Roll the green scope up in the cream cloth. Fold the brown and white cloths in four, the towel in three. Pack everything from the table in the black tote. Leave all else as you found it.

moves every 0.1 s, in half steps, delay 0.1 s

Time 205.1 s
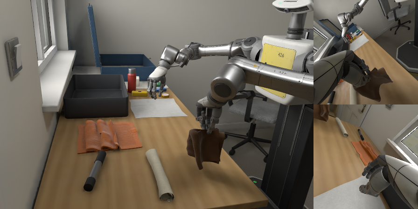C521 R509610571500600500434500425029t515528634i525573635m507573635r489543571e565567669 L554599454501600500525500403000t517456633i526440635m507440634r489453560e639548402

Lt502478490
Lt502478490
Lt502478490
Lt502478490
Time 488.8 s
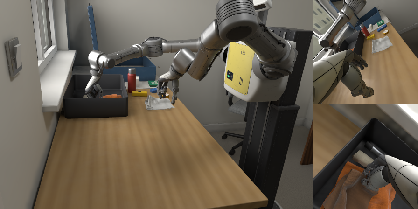C521 R434625577549587510415550482000t518547632i526564636m506559634r488546560e503556629 L521600533500600500560500420068t512491634i526407636m507406635r489457571e560505439

Rt502521490
Rt502521490
R500498498t502519492i497484494m500490495r500500501
R498498496502500502500t500508497i498490497m501495498r501498505
R496500496499500506500t499494501i499498498m501502500r501497507
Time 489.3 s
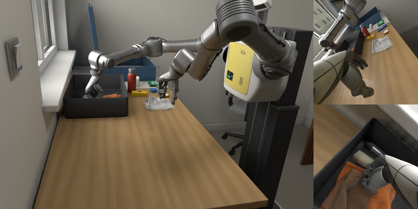C521 R433626577549587510415550482000t518547632i527563636m506560635r489546561e503556629 L521600533500600500560500420068t512491634i526407636m507406635r489457571e560505439

R496500496499500508500t498488502i499503499m501507501r500499506
R496498498499500508500t498490502i499501499m500504500r500499506
R496496498499500508500t498491501i500505500m500505500r500500505
R494496499497500510500t499496500i500503500m500502500
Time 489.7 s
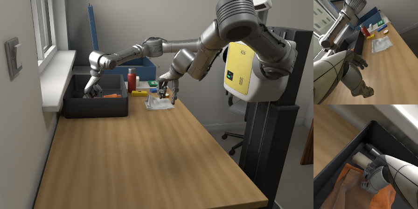C521 R432626576544589510413545482012t516537634i525564635m507565635r489543570e503557630 L521600533500600500560500420068t512491634i526407636m507406635r489457571e560505439

R494496499497500510500t499495500i500506501m500505501r500500501
R494492499497502510500t500498500i500503500m500503500
R490490497499502510500t499496500i500504500m500505500
R490486497499500510500t500498500i500502500m500502500
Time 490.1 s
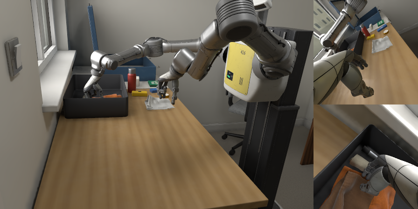C521 R430625576538592508410539482021t515532634i525569635m507569635r489543571e503557632 L521600533500600500560500420068t512491634i526407636m507406635r489457571e560505439

R490482497499500508500t500497500i500503500m500503500
R492478499497500508500
R496476498497500508500
R500476500499500508500
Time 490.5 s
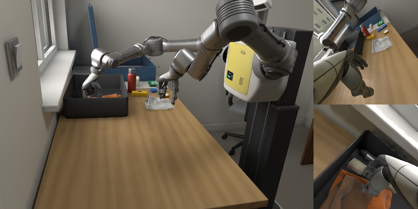C521 R427622575533594507408534482028t515529634i525573635m507573635r489543571e503556633 L521600533500600500560500420068t512491634i526407636m507406635r489457571e560505439

R500474500499500508500
R502474500499500508500
R502474500499500506500
R504474500498500504500t500502500i500501500
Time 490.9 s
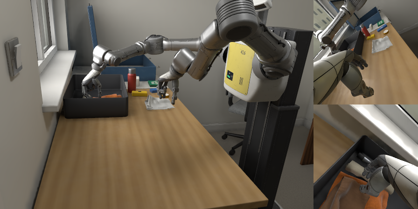C521 R427617575527596506406528482028t515529634i525573635m507573635r489543571e504554636 L521600533500600500560500420068t512491634i526407636m507406635r489457571e560505439

R506474501t501506499i500499500m500498499r500500499
R510476501500500502500t500501500i500500501m500499500r500500499e503484506
R514476501500500504500t500501500i500500501r500500501
R516476502t500506498i500497499m500497499r500500499
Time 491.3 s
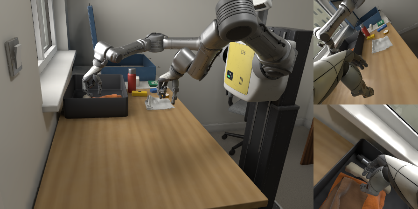C521 R427612575525597505405526481025t515532634i525573636m507572635r489543571e504551638 L521600533500600500560500420068t512491634i526407636m507406635r489457571e560505439

R518480504t500499500i500498499m500501500r500500501
R518480504t500503499i500496499m500499499r500500499
R520482504t499497501i500500501m500500501r500500501
R522482502500500502500i500501500m500500501
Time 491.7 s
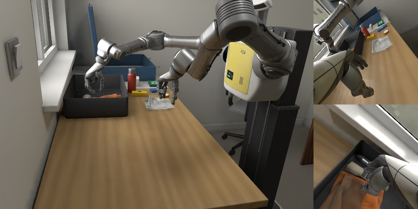C521 R430609576524597505405525481020t516534633i525570635m507571634r489543571e506549642 L521600533500600500560500420068t512491634i526407636m507406635r489457571e560506439

R522484502t500506499i500498499m500497499r500500499
R522486504t500499500i500498500m500499500r500501500
R520488502t500501500i500499500m500499500r500500499
R516490502t500507498i499497499m500496499r500500498
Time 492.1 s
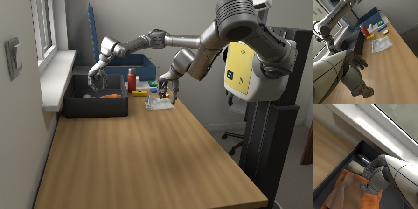C521 R434606577523597505405524481019t516534633i525569635m507569635r489544571e507547646 L521600533500600500560500420068t512491634i526407636m507406635r489457571e560506439

R512492501t501516495i499493498m499492497r500500497
Rt499496501i500501501m500501501r500500501
Rm500504502
R504498500
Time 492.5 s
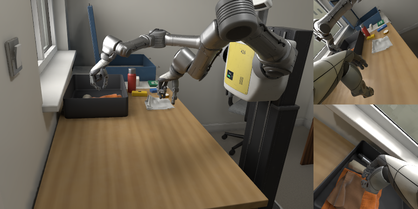C521 R436605577524597505405524481011t517539632i525566635m507567634r489544570e508546648 L521600533500600500560500420068t512491634i526407636m507406635r489457571e560506439

Rr500500501
hold
hold
R506498503t500501500
R510500505500500498500i500499500m500499500
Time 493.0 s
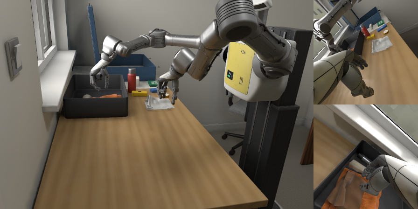C521 R436605577524597505405524481021t516532634i525569635m507569635r489544571e508546648 L521600533500600500560500420068t512491634i526407636m507406635r489457571e560506439

R513502509t500504499i500498499m500498499
R517504514500500496500t500501500i500499500m500499500
R519506514t500502500i500499500m500499500
R519508514500498496500t500508498i500496499m500496499r500500498
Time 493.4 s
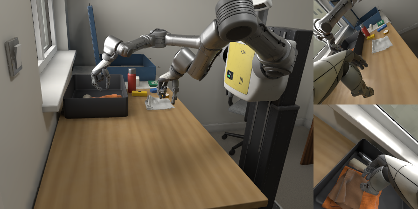C521 R438606579525597505405526481017t516535634i525567635m507568635r489544571e509547650 L521600533500600500560500420068t512491634i526407636m507406635r489457571e560506439

R517508512t500501500i500498500m500498500r500499500
R517508512502500496500t500504499i500498499m500498499r500500499
R519510512502500496500t499496501i500501501m500501501r500500501
R519510514500500496500t500499500m500500501
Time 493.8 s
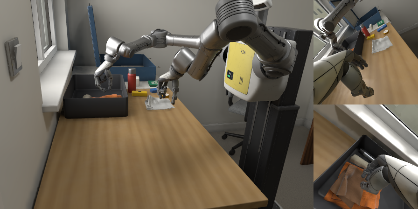C521 R442608582527596506406528481011t517538633i525565635m507565634r489543571e510547653 L521600533500600500560500420068t512491634i526407636m507406635r489457571e560506439

R519512512500500496500t500508498i500496499m500496499r500500499
R517512510500500496500t500501501i500498500m500498500r500500501
R517512510500500496500t499500501i500499500m500499500r500500501
R517512510500500496500t500506498i499496499m500496499r500501498
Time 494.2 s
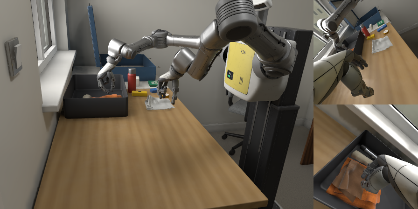C521 R445611585530595506407531481005t517542633i525563635m507563634r489543571e511548656 L521600533500600500560500420068t512491634i526407636m507406635r489457571e560506439

R517512510500500496500t500500501i500498500m500499500r500501500
R515514510502500496500t500503499m500499499r500500499
R515514508502500496500t499496501i501502501m500501501r500499501
R515516508500500496500t500499500i500501500m500501501e498500500
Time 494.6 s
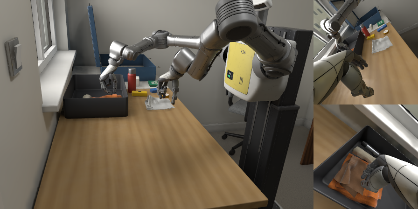C521 R448614587533594507408533481003t517542634i525561635m507561634r489544570e512549658 L521600533500600500560500420068t512491634i526407636m507406635r489457571e560506439

R515516508500500496500t500506499i500497499m500498500r500500499e502504502
R514516505500500496500t500499501i500499500m500499500r500500501e498508498
R514516505t500501501i500497500m500496500r500500501
R512520505500500498500t500501501i500497501m500496501
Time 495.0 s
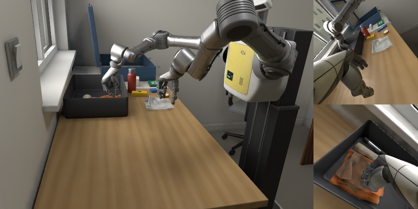C521 R451617588535593507409536481000t518544633i525560635m507560635r489543570e513549659 L521600533500600500560500420068t512491634i526407636m507406635r489457571e561505440

R510516501t501504500i500496500m500496500
R511518495t500502500i500497500m500499500
R509516487t501507497i499496498m500496498r500500499
R510512481t502517494i498492497m499492496r500500497
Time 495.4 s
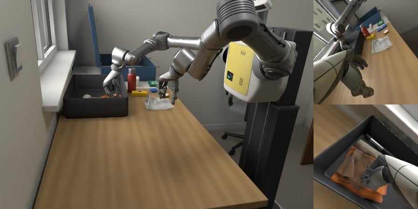C521 R453622589536593508409537481000t518545634i526557636m507557635r489543571e513551660 L521600533500600500560500420068t512491634i526407636m507406635r489457571e561505440

R510504479t502518493i498491497m499491496r500500497
R510500477t501508497i499496498m500497498r500500497
R509498475t500501500i499498499m500501501r500500497
R509500475t500500499r500500497
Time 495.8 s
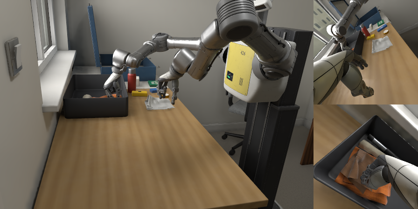C521 R454623585536593508409537481000t518548633i526557636m506553634r489543568e512553658 L521600533500600500560500420068t512491634i526407636m507406635r489457571e561505440

R506500477t500501499r500501497
R506500477t501506498i499496499m500498499
R506498479t502518493i498490496m500493496
R506500482t503526488i497486494m499489493r500501499
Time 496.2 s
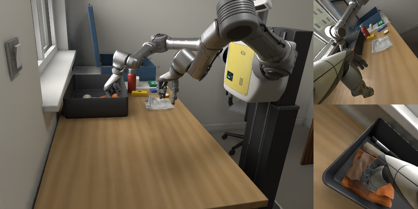C521 R455624580536593508409537481000t518546633i525557635m506554635r489544564e511554655 L521600533500600500560500420068t512491634i526407636m507406635r489457571e561505440

R505500486t503525488r500501498
R505500490t502523489m500492496r500501498
Rt502521490m501498500r500501498
R502498498t502520490r500501498
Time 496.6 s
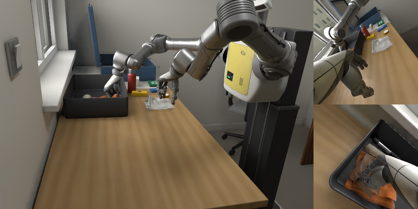C521 R456624577536593508409537481000t519552632i527558636m505544629r489545562e510554653 L521600533500600500560500420068t512491634i526407636m507406635r489457571e561505440

Rt502520490m500499499
Rt502520490
R502498498t502520490
R505498492t502520490
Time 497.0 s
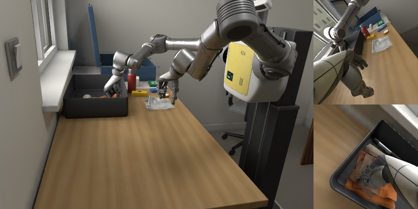C521 R456624577536593508409537481000t519553632i527559636m505544629r489546560e510555653 L521600533500600500560500420068t512491634i526407636m507406635r489457571e561505440

R505498486t502520490i495484493
R506498480t502520490
R506496477t502520490
R505494474t502520490i496483493
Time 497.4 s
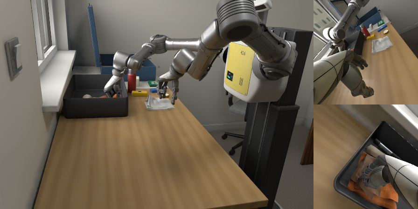C521 R457624574536593507409537481000t519553632i526560636m505544629r489546560e509555651 L521600533500600500560500420068t512491634i526407636m507406635r489457571e561505440

R503488474t502520490
R500480482500500498500t502520490
R497474490t502520490
R494470497500500500500t502520490i497482493e495482489
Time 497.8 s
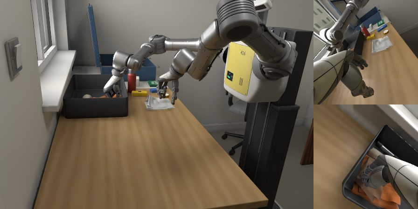C521 R457622569537592508409538481000t519553632i525560636m505544629r489546560e508554647 L521600533500600500560500420068t512491634i526407636m507406635r489457571e561505440

R492470501500500502500t502520490
R490470503500500504500t501512494i497486495m501503502r500499502
R491474507t499500499i497493497m501508504r500497507
R489472509500500504500t498488502i499500499m501515506r500499508
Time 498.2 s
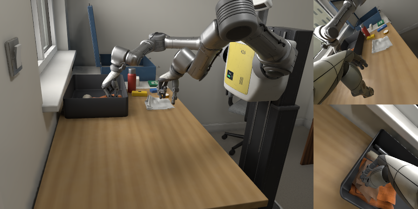C521 R455617569536593507409537481000t519553632i527559636m505545629r489546561e507551647 L521600533500600500560500420068t512491634i526407636m507406635r489457571e560506439

R489474511499500506500t498492502i499498499m501511505r500499506
R489474513499500506500t498490502i499502500m501511504r500499505
R491474513500500504500t499495501i499502500r500499503
R493474513500500504500t499495500i500504500m500505500
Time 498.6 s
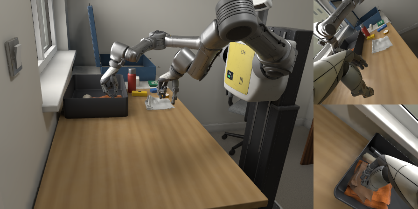C521 R452612572533594507408534481000t517543634i526559635m507558635r489544570e508549649 L521600533500600500560500420068t512491634i526407636m507406635r489457571e560506439

R492474515499500506500t500499500i500501500m500502500
R490476517t499496500i500503500m500503500
R490476517500500504500t500498500
R490478517500500504500t499496500i500504500m500503500
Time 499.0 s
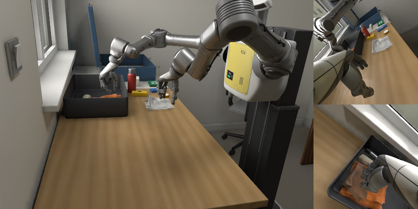C521 R450607575530595507407531481007t517539634i526562636m507562635r489543571e509546651 L521600533500600500560500420068t512491634i526407636m507406635r489457571e560506439

R492478519499500506500t500499500i500502500
R492480521499500506500t499497500i500503500m500503500
R494480521t500498500i500501500m500502500
R494484520498500504500t500497500i500503500m500503500
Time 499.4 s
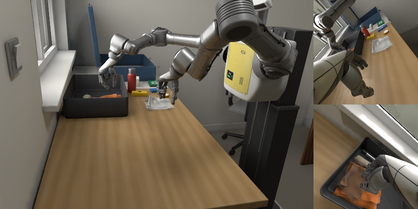C521 R447602579526596506406527481015t516535634i525566635m507566635r489543571e511544655 L521600533500600500560500420068t512491634i526407636m507406635r489457571e560506439

R494486516498500504500i500502500m500501500
R497490512500500504500i500502500m500501500
R499490508t500499500m500501500
hold
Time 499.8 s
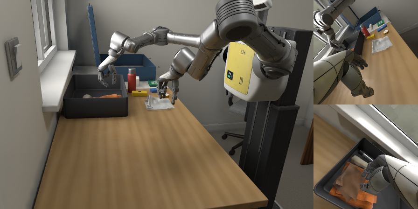C521 R445600582524597505405525480019t516533634i526568635m507568635r489543571e512544657 L521600533500600500560500420068t512491634i526407636m507406635r489457571e560506439

R502496502
R502498500
hold
hold
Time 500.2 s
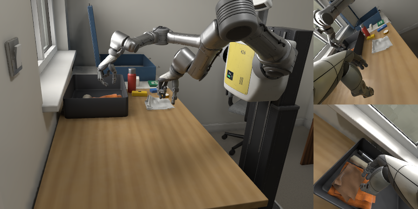C521 R445600583524597505405525481020t516533634i526569635m507569635r489543571e512543657 L521600533500600500560500420068t512491634i526407636m507406635r489457571e560506439

R502494498e498490496
R502490498e498488496 L502500500e494504499
R502482500e498486496 Le490504497
R502478500e496484496 L502500498e488504497
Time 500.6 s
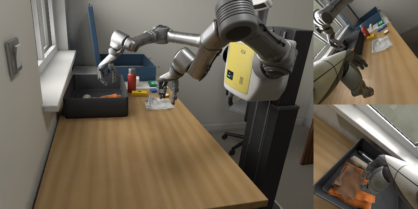C521 R445599583524597505405525481020t516533634i526569635m507569635r489543571e512542657 L521600533500600500560500420068t512491634i526407636m507406635r489457571e560506439

R502472500e496476496 Le488506495
R504468498e496472496 Le486506495
R504462498e496466496 Le484506494
R502458498e496464496 L502500500e484506494
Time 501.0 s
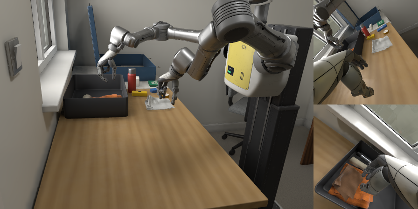C521 R445593583524597505405525481020t516533634i526569635m507569635r489543571e512537657 L521600533500600500560500420068t512491634i526407636m507406635r489457571e558506438

R502456500e497462494 Le486508495
R502456500e496462496 Le488506497
R502452500e496462496 Le490504497
R502456498e497466494 Le490504497
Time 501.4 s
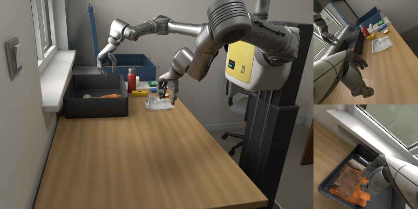C521 R445584583524597505405525481020t516533634i526569635m507569635r489543571e512528657 L521600533500600500560500420068t512491634i526407636m507406635r489457571e555507437

R502458498e497466494 Le490504497
R504460498e496464496 Le490502497
R502458498e496462496 Le492502497
R502460498e496464496 L504498498e494502497
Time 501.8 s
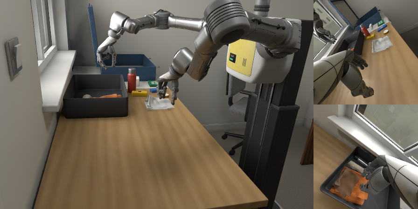C521 R445576583524597505405525481020t516533634i526569635m507569635r489543571e512520657 L521600533500600500560500420068t512491634i526407636m507406635r489457571e553508437

R502466500e496466496 Le494502497
R504470500e496470496 Le496500500
R504476500e496478496 Le496500502
R504482498e497486494 L502498500
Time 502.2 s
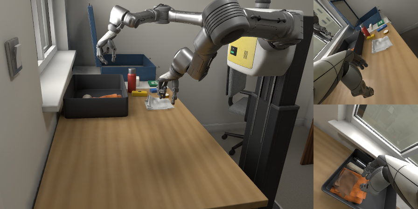C521 R445569583524597505405525481020t516533634i526569635m507569635r489543571e512511657 L521600533500600500560500420068t512491634i526407636m507406635r489457571e552508436

R502486498
hold
hold
hold
R518502506500500502500t500498500i500502500m500502500
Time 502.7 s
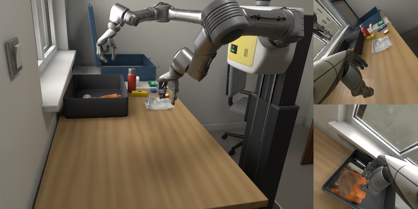C521 R445568583524597505405525481020t516533634i526569635m507569635r489543571e512510657 L521600533500600500560500420068t512491634i526407636m507406635r489457571e552508436

R535508512500500504500
R553514517497500506500t499496500i500504500m500503500
R560518522497500506500t500498500i500502500m500501500
R566524523499500506500t499496500i500504500m500504500
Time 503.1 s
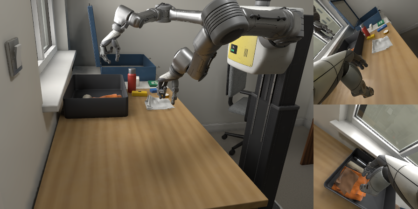C521 R451569585522598505404522480025t515530634i526571635m507571635r489543571e515511663 L521600533500600500560500420068t512491634i526407636m507406635r489457571e552508436

R570526523499500506500t500499500i500501500m500502500
R570528523497500506500t499496500i500504500m500504500
R568530523497500506500t500499500i500501500m500501500e534506542
R568532523499500506500t499496500i500504500m500504500
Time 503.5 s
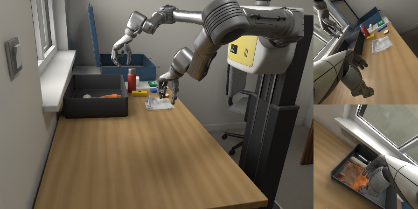C521 R464575590517599504403517480031t515527634i526574635m507574635r489543571e523513673 L521600533500600500560500420068t512491634i526407636m507406635r489457571e552508436

R568534523499500506500t500499500i500501500m500501500
R568534523497502506500t499496500i500504500m500504500
R566536521497502506500t500499500i500501500m500501500
R566538521499500506500t499496500i500504500m500504500
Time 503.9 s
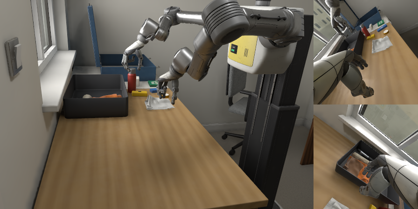C521 R477582595511599502403512481037t514524634i526578635m507578635r489543571e530515682 L521600533500600500560500420068t512491634i526407636m507406635r489457571e552508436

R564540521499500508500t500499500i500501500m500501500
R564542521499500508500t499496500i500504500m500504500
R562542520499500508500t500499500i500501500m500501500
R560546520499500506500t499496500i500504500m500504500
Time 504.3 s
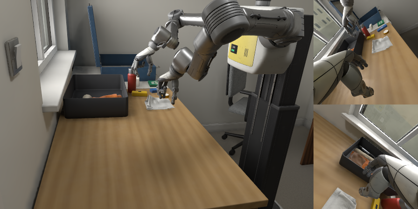C521 R490591600506600501402506481044t514521634i526581636m507581636r489543571e538520688 L521600533500600500560500420068t512491634i526407636m507406635r489457571e552508436

R558548520497500506500t500499500i500501500m500501500e530524519
R557552518497500506500t499496500i500504500m500504500
R551554515500500504500t499493500i500506500m500506500
R547560513500500504500t498490500i500509500m500509500
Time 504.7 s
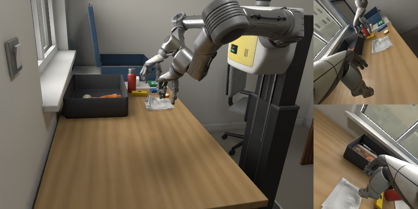C521 R502601604501600500402501481050t513518634i526584636m507584636r489543571e545525693 L521600533500600500560500420068t512491634i526407636m507406635r489457571e552508436

R541562512t498489500i500510500m500510500
R533558509t499493500
R527550507
R520538504500500502500
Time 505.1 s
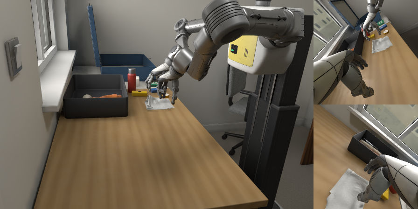C521 R510613607499600499402499481073t511506634i526596636m507596636r489543571e550534695 L521600533500600500560500420068t512491634i526407636m507406635r489457571e552508436

R514528501
R508514501
hold
hold
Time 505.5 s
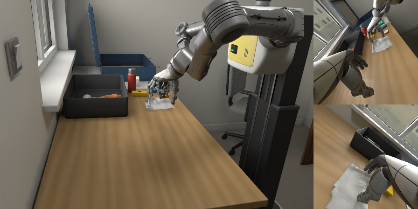C521 R513620607498600499402498481075t511505634i526596636m507596636r489543571e552539695 L521600533500600500560500420068t512491634i526407636m507406635r489457571e552508436

hold
hold
R503504494i500499500m500499500
R501512490502502500500t500503500m500498500e487514489
R501520486t500512500i499494500m500494499r500500498
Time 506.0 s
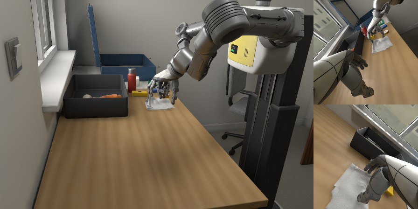C521 R513621607498600499402498481075t511505634i526596636m507596636r489543571e552540695 L521600533500600500560500420068t512491634i526407636m507406635r489457571e552508436

R501524486t500501500i500498500m500498500r500501500
R503530488t500501500i500496500m500496500r500500501
R503530490t500502500i500496500m500496501r500500501
R503528492500500500500t500508500i500497500m500497500r500500499
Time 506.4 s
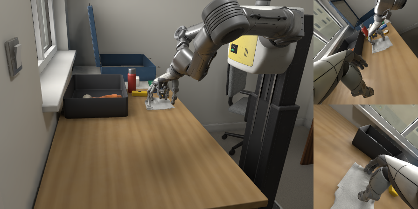C521 R512626605498600500402498482065t512510634i525591636m507591635r489544571e550545692 L521600533500600500560500420068t512491634i526407636m507406635r489457571e552508436

R503524494t500499500i500499500r500500499
R502520498t500499500i500498500m500499500r500499500
R502512498t500502500m500497500r500500501
R502506498t501511499i500495500m500494499r500500498
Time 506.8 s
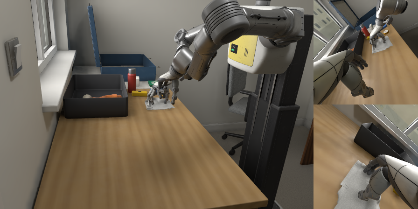C521 R513632604498600500402498482060t512513634i525588636m507588636r489543571e551549690 L521600533500600500560500420068t512491634i526407636m507406635r489457571e552508436

R502500498t500501500i501500500m500500499r500501500
Ri500501500m500502500r500500501
Rt499495500
hold
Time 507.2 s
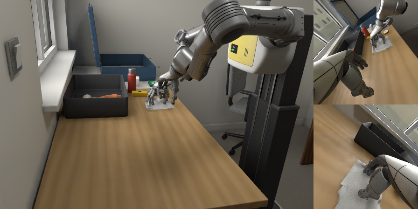C521 R513632604498600500402498482056t513515634i526587636m507587635r489544571e551550690 L521600533500600500560500420068t512491634i526407636m507406635r489457571e552508436

hold
R502502498
R502504498
R502506500
R502506500
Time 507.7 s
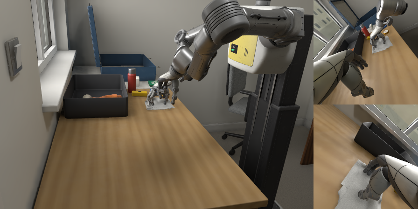C521 R512633604498600500402498482057t513514634i525587636m507587635r489543572e551550690 L521600533500600500560500420068t512491634i526407636m507406635r489457571e552508436

R502506498
R502506498
R502508500
R502506500
